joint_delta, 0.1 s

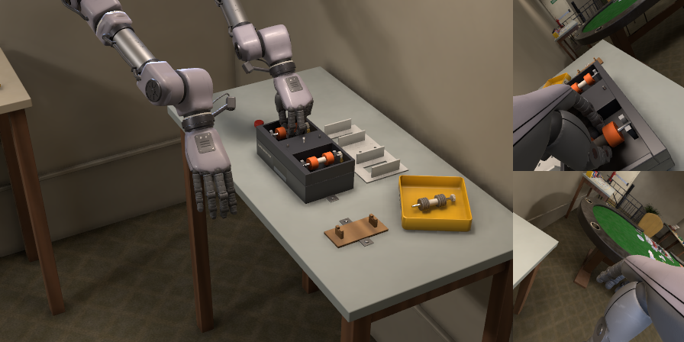R joints 41 -18 26 147 35 -151, 621 44 166, 0 0 -100, 100 0 0, 96, tips 15 -12 123, 26 105 124, 5 106 125, -16 106 122, -40 102 103. L joints -25 8 90 1 -28 12, 302 328 76, 0 -3 -100, -99 -12 0, 17, tips 15 -30 124, 22 -61 126, 5 -63 125, -12 -42 56, -28 -40 51. Torso joints 761. Base. Camera 1942 -349 1124, -79 28 -55, 35 94 -2

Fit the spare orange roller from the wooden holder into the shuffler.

R501500498500499501500 L500500500500500500510t500506500i501492500m500494500r500501503l500501502 B500500500
